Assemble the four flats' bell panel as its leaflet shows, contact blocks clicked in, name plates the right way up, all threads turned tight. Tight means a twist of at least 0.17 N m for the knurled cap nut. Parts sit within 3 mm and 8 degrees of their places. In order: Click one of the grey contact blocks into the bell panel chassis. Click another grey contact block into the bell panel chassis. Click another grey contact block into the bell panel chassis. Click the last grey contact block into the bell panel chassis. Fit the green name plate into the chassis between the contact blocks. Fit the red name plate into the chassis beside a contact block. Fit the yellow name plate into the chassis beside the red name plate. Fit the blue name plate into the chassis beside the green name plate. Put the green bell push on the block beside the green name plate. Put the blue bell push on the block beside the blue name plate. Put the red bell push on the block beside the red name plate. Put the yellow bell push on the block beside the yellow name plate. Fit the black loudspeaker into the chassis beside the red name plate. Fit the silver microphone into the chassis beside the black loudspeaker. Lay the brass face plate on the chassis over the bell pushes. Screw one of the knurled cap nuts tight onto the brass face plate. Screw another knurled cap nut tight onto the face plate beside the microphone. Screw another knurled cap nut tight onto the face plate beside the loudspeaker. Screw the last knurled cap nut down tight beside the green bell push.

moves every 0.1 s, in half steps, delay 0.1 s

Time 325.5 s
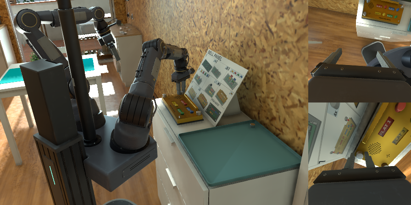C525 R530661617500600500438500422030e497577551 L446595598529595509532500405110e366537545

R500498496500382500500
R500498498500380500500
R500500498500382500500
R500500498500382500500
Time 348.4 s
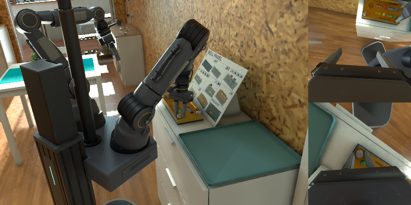C525 R522660547493599491419500559030e532551492 L446595598529595510532500405110e366537545

R496500496515448493500
R496498496515454493500
R496498496510468495470
R498498498504484498500
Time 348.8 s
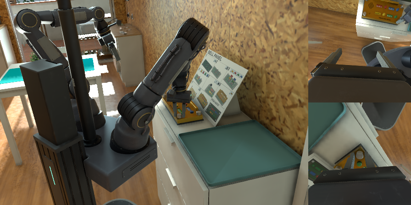C525 R522660546500600499405500530030e531550489 L446595598529595510532500405110e366537545

hold
R500500498500500500500
hold
hold
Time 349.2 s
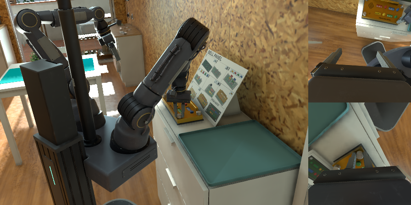C525 R522660546500600500403500526022e531550488 L446595598529595510532500405110e366537545

R498498498500508500500
R498500498500550500500
R498500498500596500500
R498500498500620500500
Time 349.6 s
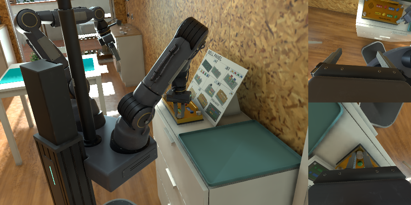C525 R522660546500600500412500547022e530549488 L446595598529595510532500405110e366537545

R498500498500624500500
R498500498500626500500
R498500498500628500500
R498500498500626500500
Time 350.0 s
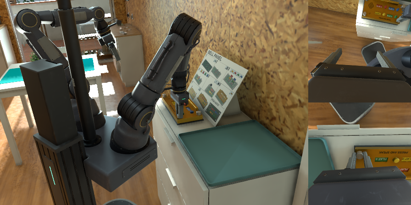C525 R522660546500600500480500598022e526546491 L446595598529595510532500405110e366537545

R498500500500626500500
R498500500500624500500
R498500500500626500500
R498500500500628500500
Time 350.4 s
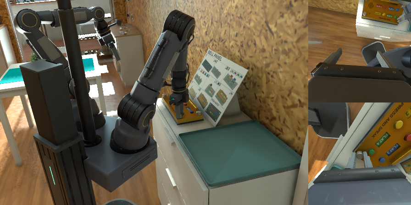C525 R522660546500600500564500577022e520543494 L446595598529595510532500405110e366537545

R498500500500626500500
R498500500500626500500
R498500500500626500500
R498500500500626500500
